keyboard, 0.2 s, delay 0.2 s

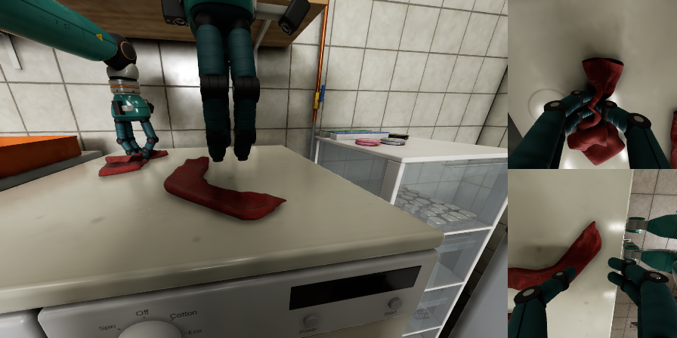R -30 26 186, 1 100 0, 25 0 -97, 45, tips 0 -32 146, 12 31 147, -12 30 146. L -304 102 448, 1 100 3, 99 -1 -12, 0, tips 0 10 145, 12 -3 147, -12 -3 146. Base. Head -10 18. Camera 120, 0 31 95, 100 0 0

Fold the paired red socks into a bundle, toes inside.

R> x1 L> r19 s7 i5 j1
